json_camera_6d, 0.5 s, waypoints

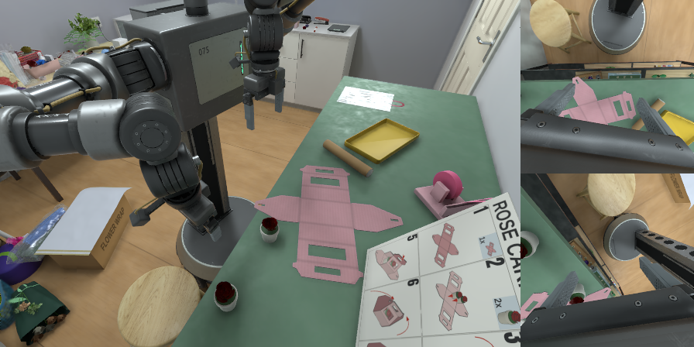R -142 102 586, 0 52 85, -76 -56 33, 110. L 14 -160 719, 2 74 67, 65 -52 56, 110. Base. Camera 585, -2 -74 -67
{"right": {"position": [-0.142, 0.102, 0.586], "rotation": [-0.647, 0.650, -0.398, -0.762, -0.555, 0.333], "gripper": 0.110}, "left": {"position": [0.014, -0.160, 0.719], "rotation": [-0.760, -0.427, 0.491, 0.650, -0.517, 0.556], "gripper": 0.110}, "base": [0.000, 0.000, 0.000]}

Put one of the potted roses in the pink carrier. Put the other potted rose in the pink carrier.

{"right": {"position": [-0.109, 0.144, 0.552], "rotation": [-0.646, 0.528, -0.552, -0.760, -0.511, 0.402], "gripper": 0.077}, "left": {"position": [0.015, -0.132, 0.710], "rotation": [-0.894, -0.327, 0.305, 0.445, -0.590, 0.674], "gripper": 0.100}, "base": [0.000, 0.000, 0.001]}
